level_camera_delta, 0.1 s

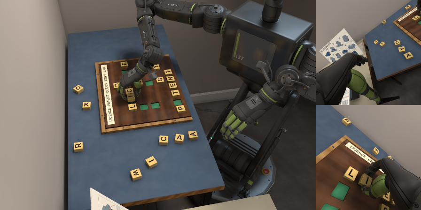R -113 970 1017, 0 100 0, -98 1 -18, 29, tips 15 25 124, 24 69 125, 6 69 125, -10 42 56, -22 42 51. L 271 795 691, -1 100 -1, 95 1 32, 96, tips 15 12 123, 21 -106 124, 4 -106 125, -13 -107 122, -28 -104 102. Base. Camera 1016, 0 71 70, 100 0 0

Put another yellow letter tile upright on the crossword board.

R500502501500499500485t502515496i498493498m500491497r500500500l500500500 L500500500500500500500 B500500500
